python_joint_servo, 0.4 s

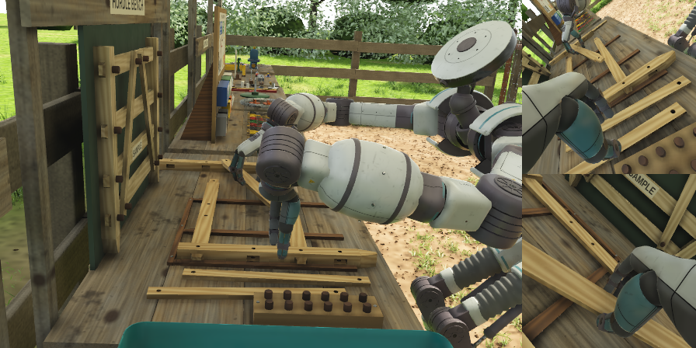R joints 118 46 -79 106 62 -68 43, 814 -116 68, 0 0 -100, 94 33 0, 39, tips 22 26 153, 30 85 154, 5 86 155. L joints 116 64 -63 66 116 -102 -82, 747 545 136, 0 0 -100, 1 100 0, 42, tips 21 -27 153, 30 -90 154, 6 -89 154. Torso joints 279. Base. Camera 834 1540 588, -3 -96 -29, -100 2 5
right.servo_j([2.065, 0.804, -1.383, 1.845, 1.076, -1.190, 0.754])
right.gripper.move(0.039)
right.move_thumb(0.022, 0.026, 0.153)
right.move_index(0.030, 0.085, 0.154)
right.move_middle(0.005, 0.086, 0.155)
left.servo_j([2.018, 1.109, -1.099, 1.153, 2.029, -1.772, -1.428])
left.gripper.move(0.042)
left.move_thumb(0.021, -0.027, 0.153)
left.move_index(0.030, -0.090, 0.154)
left.move_middle(0.006, -0.089, 0.154)
torso.move(0.279)
base.move(0.000, 0.000, 0.000)

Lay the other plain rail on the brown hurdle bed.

right.servo_j([2.083, 0.590, -1.420, 1.841, 0.896, -1.423, 1.184])
right.gripper.move(0.023)
right.move_thumb(0.023, 0.045, 0.149)
right.move_index(0.030, 0.074, 0.152)
right.move_middle(0.006, 0.078, 0.153)
left.gripper.move(0.043)
left.move_middle(0.006, -0.090, 0.155)
